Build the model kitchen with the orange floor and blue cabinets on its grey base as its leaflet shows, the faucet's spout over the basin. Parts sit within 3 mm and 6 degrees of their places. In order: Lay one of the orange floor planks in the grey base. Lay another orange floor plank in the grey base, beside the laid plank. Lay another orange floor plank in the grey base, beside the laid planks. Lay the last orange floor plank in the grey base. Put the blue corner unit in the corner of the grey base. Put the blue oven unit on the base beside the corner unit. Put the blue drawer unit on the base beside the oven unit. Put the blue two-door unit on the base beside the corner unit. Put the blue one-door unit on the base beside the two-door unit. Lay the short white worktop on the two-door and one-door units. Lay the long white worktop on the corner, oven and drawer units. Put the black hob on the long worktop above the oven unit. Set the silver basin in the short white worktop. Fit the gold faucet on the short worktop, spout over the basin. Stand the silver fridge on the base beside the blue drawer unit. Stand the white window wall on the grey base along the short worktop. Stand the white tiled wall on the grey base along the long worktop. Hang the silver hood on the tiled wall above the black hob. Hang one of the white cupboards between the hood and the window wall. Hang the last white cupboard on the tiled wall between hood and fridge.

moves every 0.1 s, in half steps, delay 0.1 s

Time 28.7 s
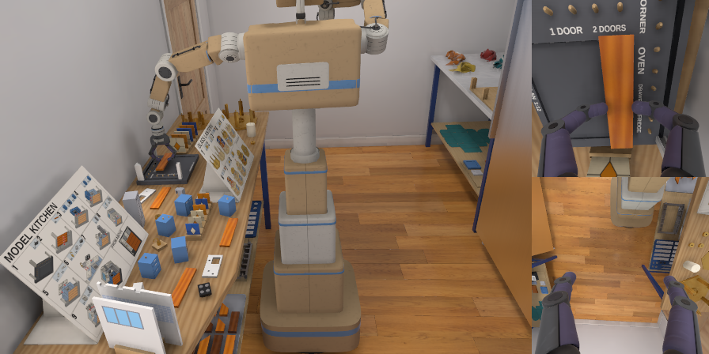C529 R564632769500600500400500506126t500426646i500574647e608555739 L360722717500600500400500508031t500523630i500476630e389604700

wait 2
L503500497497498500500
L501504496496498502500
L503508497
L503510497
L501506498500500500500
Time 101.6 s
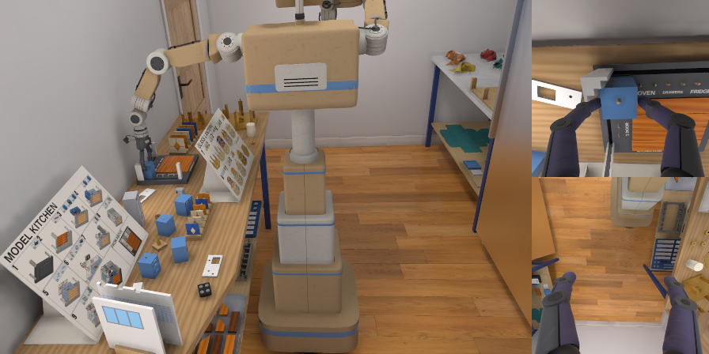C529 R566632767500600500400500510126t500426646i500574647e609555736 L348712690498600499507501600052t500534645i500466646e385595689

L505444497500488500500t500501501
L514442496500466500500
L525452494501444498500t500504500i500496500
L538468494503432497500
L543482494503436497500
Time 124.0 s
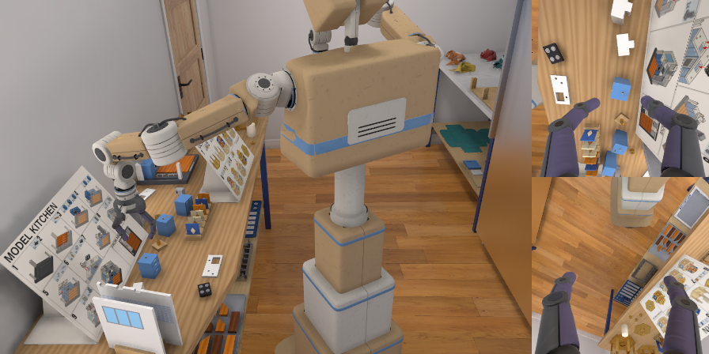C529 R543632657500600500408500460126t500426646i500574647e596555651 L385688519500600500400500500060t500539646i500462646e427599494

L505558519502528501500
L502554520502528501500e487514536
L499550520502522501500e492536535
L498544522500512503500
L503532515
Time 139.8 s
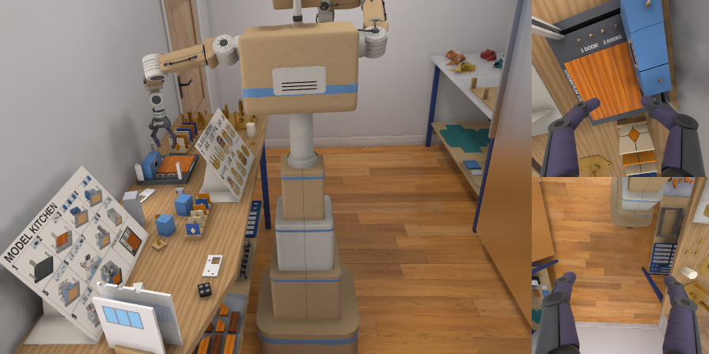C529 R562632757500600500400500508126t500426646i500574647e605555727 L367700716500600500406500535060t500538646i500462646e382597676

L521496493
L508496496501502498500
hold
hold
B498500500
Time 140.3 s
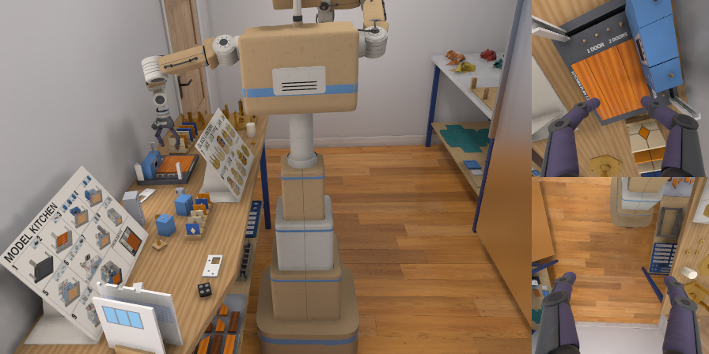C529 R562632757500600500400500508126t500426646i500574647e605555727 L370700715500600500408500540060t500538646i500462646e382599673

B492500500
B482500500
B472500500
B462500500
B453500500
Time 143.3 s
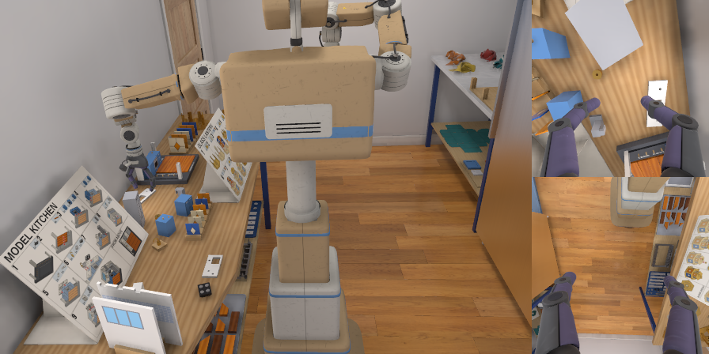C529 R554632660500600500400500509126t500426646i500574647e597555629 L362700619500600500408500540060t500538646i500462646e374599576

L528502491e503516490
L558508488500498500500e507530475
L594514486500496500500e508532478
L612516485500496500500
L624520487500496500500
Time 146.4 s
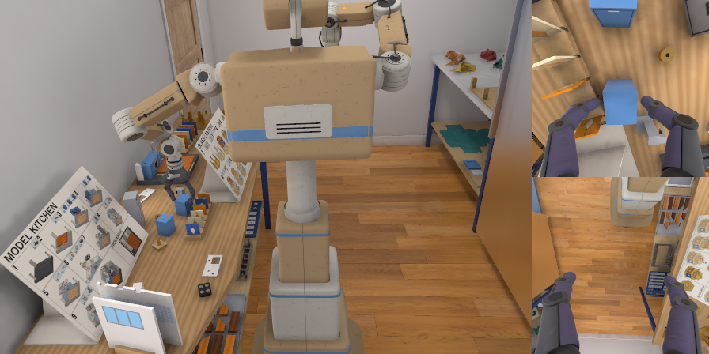C529 R554632660500600500400500509126t500426646i500574647e597555629 L399715615500600500406500535060t500538646i500462646e380617573

hold
hold
L501496498t500494500i500506500
Lt500488500i500512500
Lt500488500i500512500
Lt500498500i500504500
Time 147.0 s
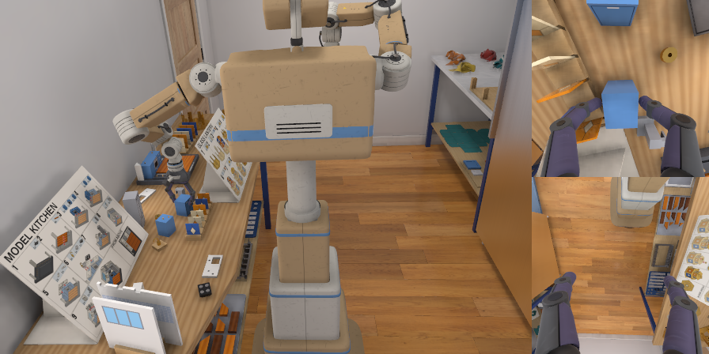C529 R554632660500600500400500509126t500426646i500574647e597555629 L399717615500600500406500535050t500533646i500467646e381618572

Lt500492498i500513497
Lt500484495i500526492
Lt500479493i500531488
Li500530489
Lt500477493i500532488
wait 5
L501496498
hold
hold
L503484500
L503470500500496500500
L497448500500482500500
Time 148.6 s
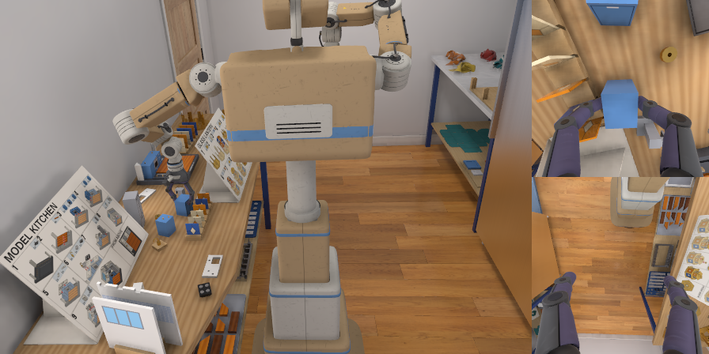C529 R554632660500600500400500509126t500426646i500574647e597555629 L399716615500600500406500535042t500529646i500471646e381617573

L489432504500466500500
L473428517500446500500
L459432529500430500500e483446525
L446442539500422500500e486452527
L440456539498420499500e491460531
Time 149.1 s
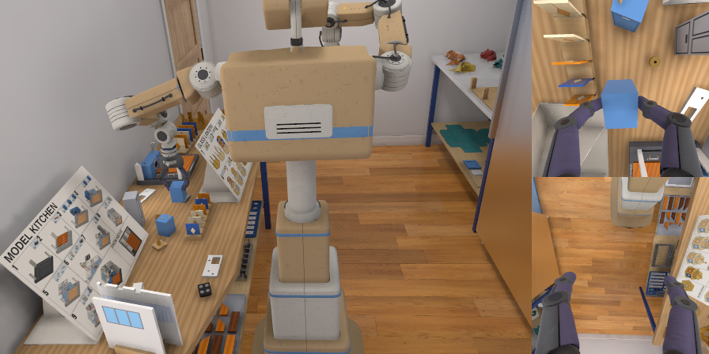C529 R554632660500600500400500509126t500426646i500574647e597555629 L394701619500600500400500499042t500529646i500471646e376606575

L436468538500420500500e494464533
L433472539500422500500e495466535
L427468539502422501500e498474537
L424464537502426501500
L435464527502444501500
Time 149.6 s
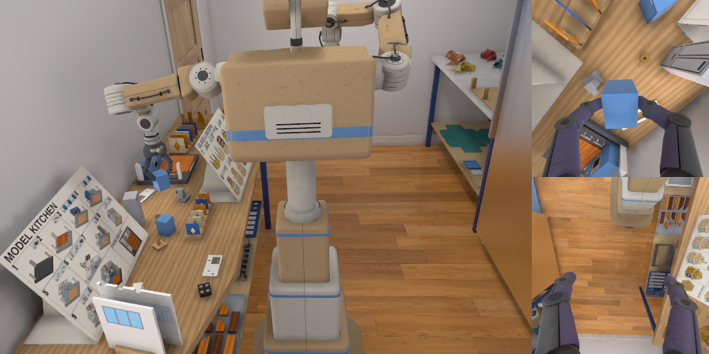C529 R554632660500600500400500509126t500426646i500574647e597555629 L376693630500600500425500434042t500529646i500471646e374597583

L455472515502466501500
L479482504499484502500
L494490498
hold
L503496493502500501500
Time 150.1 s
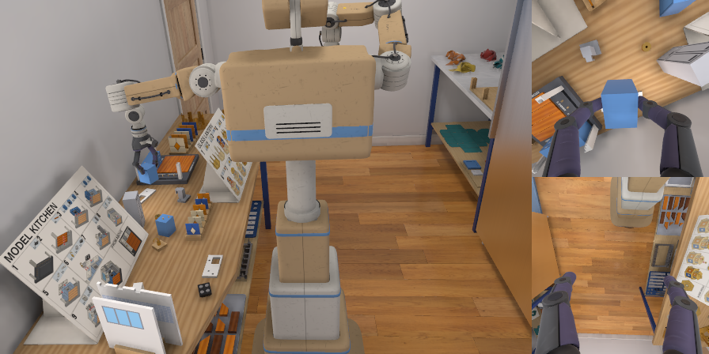C529 R554632660500600500400500509126t500426646i500574647e597555629 L365688636500600500447500415042t500529646i500471646e375597587

hold
hold
hold
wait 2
L503494493
L505494491
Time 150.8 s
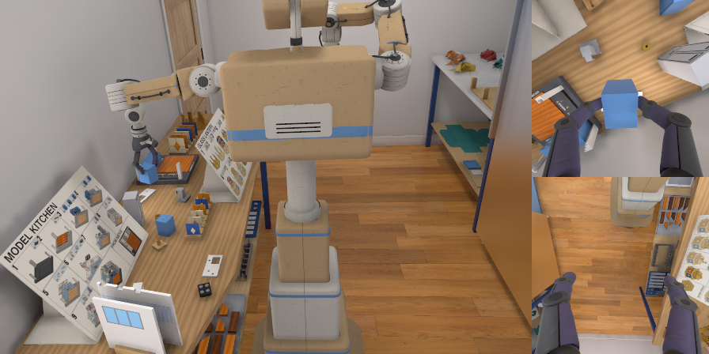C529 R554632660500600500400500509126t500426646i500574647e597555629 L365688635500600500447500415042t500529646i500471646e375597587

hold
hold
hold
B502500500
B506500500
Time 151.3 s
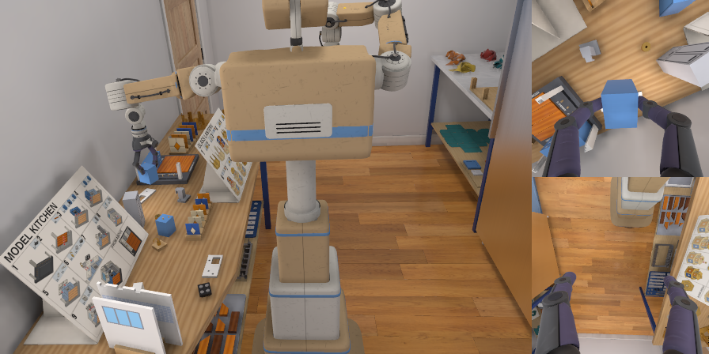C529 R554632660500600500400500509126t500426646i500574647e597555629 L366688635500600500447500415042t500529646i500471646e375596587

B513500500
B521500500
B528500499
B533500499
B538500499
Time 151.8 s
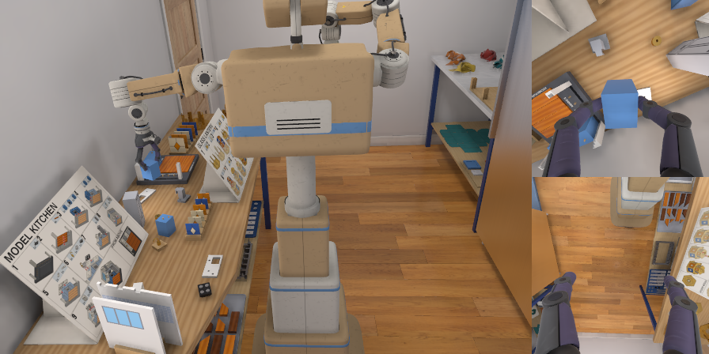C529 R555632669500600500400500509126t500426646i500574647e598555638 L367688645500600500447500415042t500529646i500471646e375596595

B541499499
B543499499
B544500499
B543500499
B540500499
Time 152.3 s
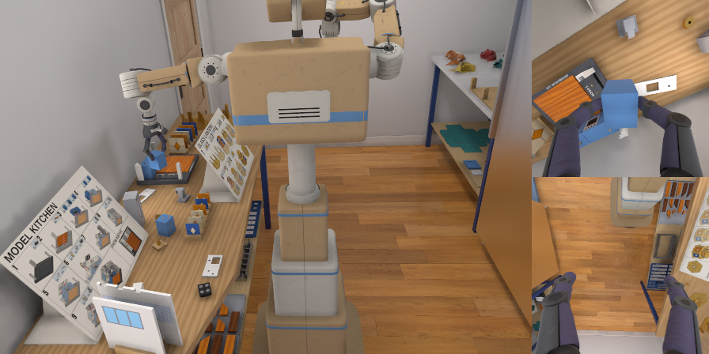C529 R557632691500600500400500509126t500426646i500574647e600555658 L369688667500600500447500415042t500529646i500471646e378596617

B538500499
L503494493 B533500500
B527500500
B520500499
B513500499
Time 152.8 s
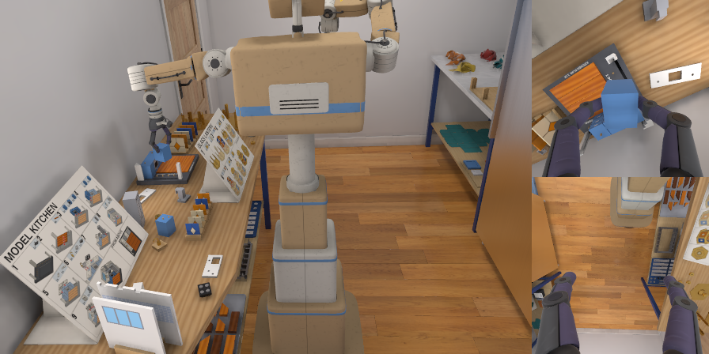C529 R559632708500600500400500509126t500426646i500574647e602555676 L371688685500600500447500415042t500529646i500471646e379596635

B506500500
hold
hold
hold
hold
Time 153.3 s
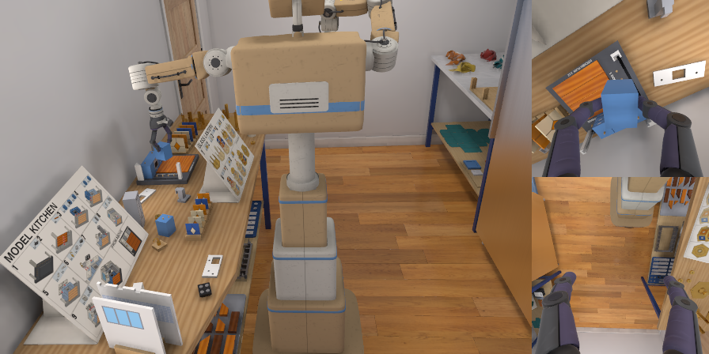C529 R559632710500600500400500509126t500426646i500574647e603555679 L371688687500600500447500415042t500529646i500471646e380596639

hold
hold
hold
hold
L493516497500486500500
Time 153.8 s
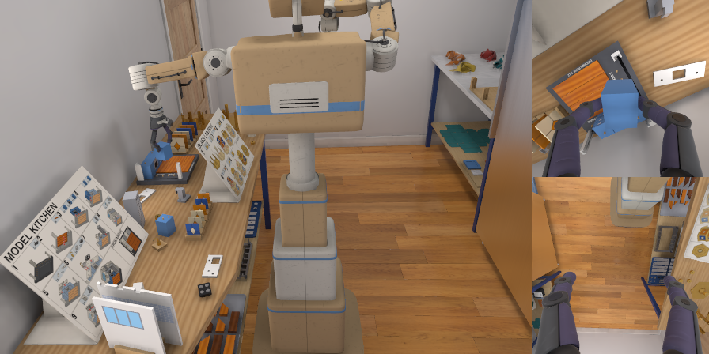C529 R559632710500600500400500509126t500426646i500574647e602555680 L371688687500600500447500415042t500529646i500471646e380596639

L482542501500468500500
L478564505500448500500
L475572506502438501500e525564533
L481564505500448503500
L489542501500468503500
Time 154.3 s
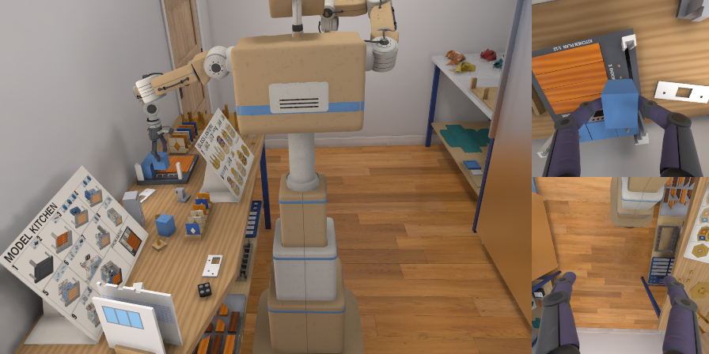C529 R559632710500600500400500509126t500426646i500574647e602555679 L365702688501600500482500402042t500529646i500471646e383609643

L497522497500484503500
hold
L501496496502498501500
hold
hold
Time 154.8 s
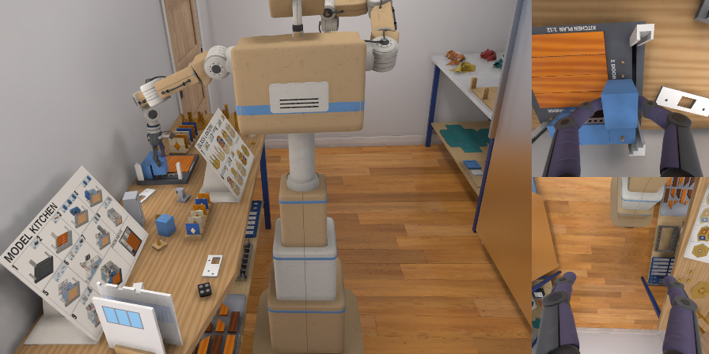C529 R559632710500600500400500509126t500426646i500574647e602555679 L364707689500600500492500400042t500529646i500471646e386613646

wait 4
L504494498
hold
hold
L503496497
hold
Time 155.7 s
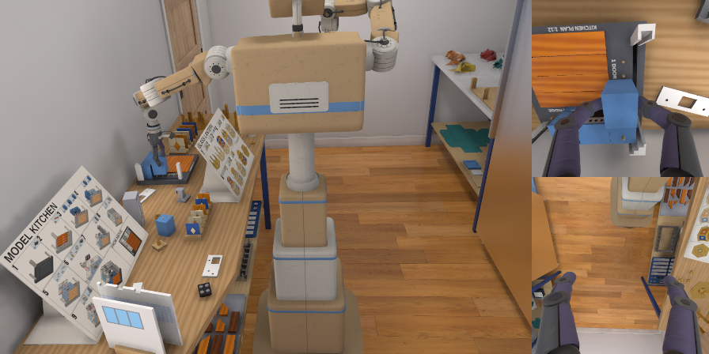C529 R559632710500600500400500509126t500426646i500574647e602555679 L364707689500600500492500400042t500529646i500471646e386613646

hold
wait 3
L498500493499500502500
L493506492499500504500
L495510493
L499510494
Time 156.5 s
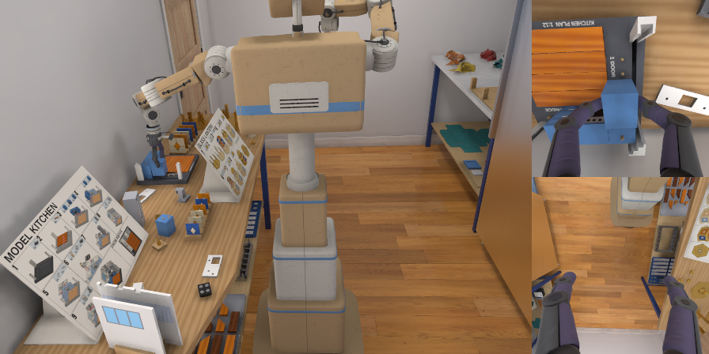C529 R559632710500600500400500509126t500426646i500574647e602555679 L363709689498600500492499400042t500529646i500471646e387614647

L503510497
L503508497
L503504497
hold
hold
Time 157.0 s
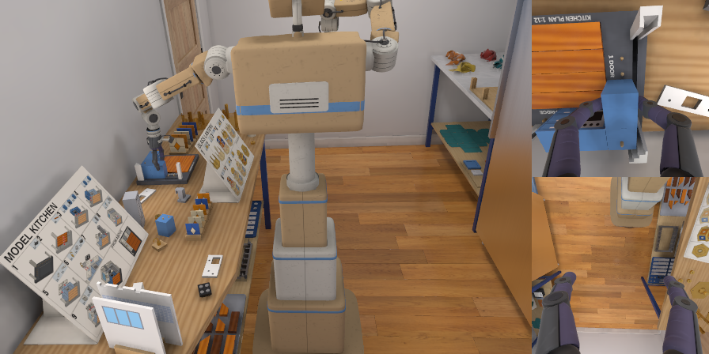C529 R559632710500600500400500509126t500426646i500574647e602555679 L362712689498600500492499400042t500529646i500471646e388616648

hold
hold
Lt500488497i500517496
Lt500499500i500501500
Lt500502500i500498500
Lt500504500i500496500
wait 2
Lt500502500i500498500
hold
L504482495
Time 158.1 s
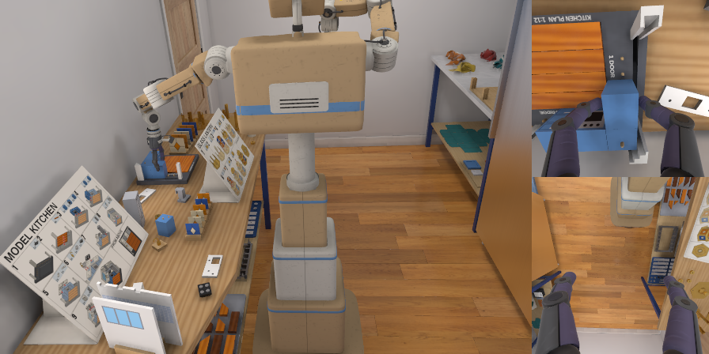C529 R559632710500600500400500509126t500426646i500574647e602555679 L362712689498600500492500400051t500534646i500466646e388616648

L504460495
L509450489500508500500
L520456475500518497500
L528464466500524497500t500504500i500496500
L529470464500524497500
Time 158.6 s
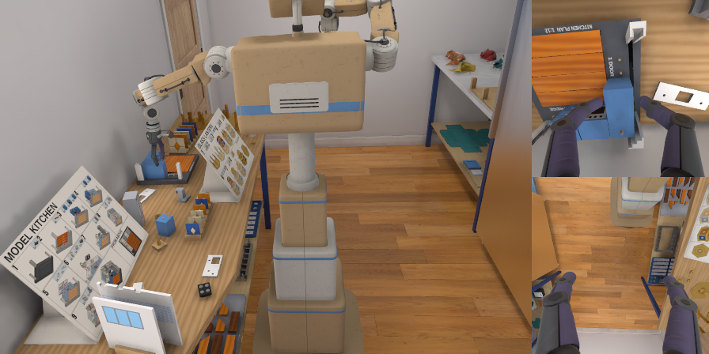C529 R559632710500600500400500509126t500426646i500574647e602555679 L364704687498600500486500401053t500535646i500466646e384610643

L524478473500518497500i500497500
L514486486
hold
hold
hold
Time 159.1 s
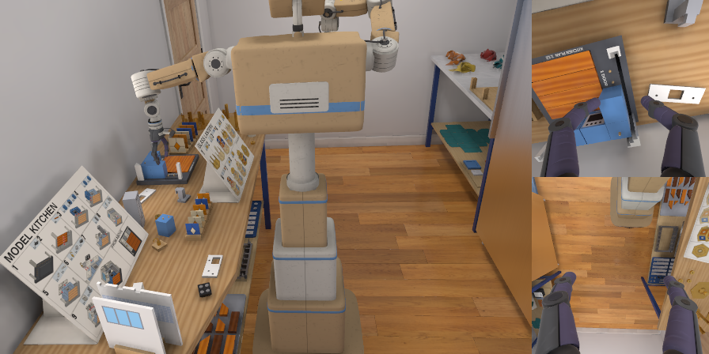C529 R559632710500600500400500509126t500426646i500574647e602555680 L368700682499600500474500403060t500539646i500462646e381603638

B498499500
B491497500
B481495500
B471492500
B462489500
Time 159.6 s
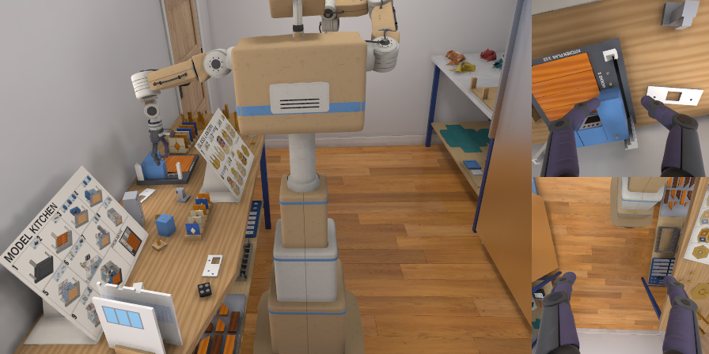C529 R560633707500600499400500510126t500426646i500574647e604555675 L369700680500600499474499403060t500539646i500462646e381603634

B453487500
B445485501
B438483501
B436482500
B432481500
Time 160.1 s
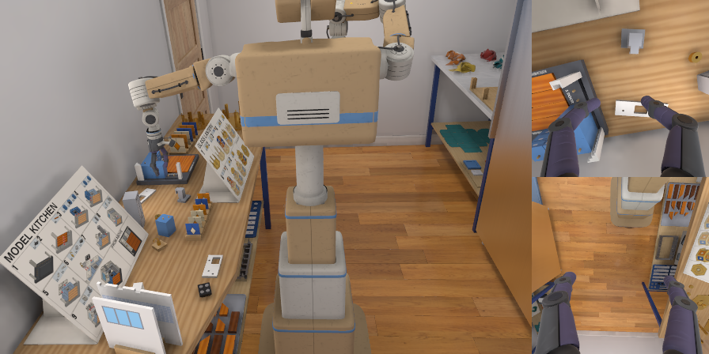C529 R564632680500600500400500509126t500426646i500574647e608555650 L373700653500600500474500403060t500539646i500462646e386602608

B431481501
B431481501
B435482500
B439483500
B444484501
